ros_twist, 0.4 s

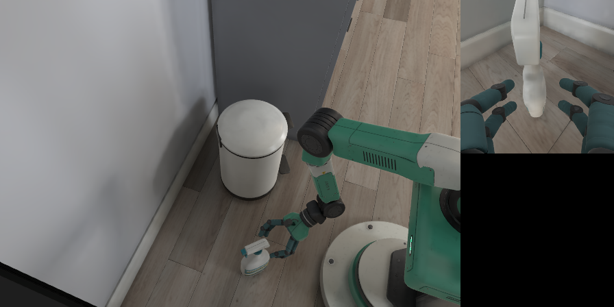R 443 48 178, 57 56 -60, 70 -72 0, 63, tips 18 -40 147, 18 40 147, -18 40 147, -18 -40 147. Camera 431 441 1336, 19 -50 -84, -94 -34 -1

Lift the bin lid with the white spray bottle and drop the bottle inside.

twist: {linear: {x: 0.036, y: 0.053, z: -0.044}, angular: {x: -0.01, y: -0.01, z: 0.03}}
gripper: {position: 0.063}
thumb: {thumb_x: 0.000, thumb_y: 0.000, thumb_z: 0.000}
index: {index_x: 0.000, index_y: 0.000, index_z: 0.000}
middle: {middle_x: 0.000, middle_y: 0.000, middle_z: 0.000}
ring: {ring_x: 0.000, ring_y: 0.000, ring_z: 0.000}
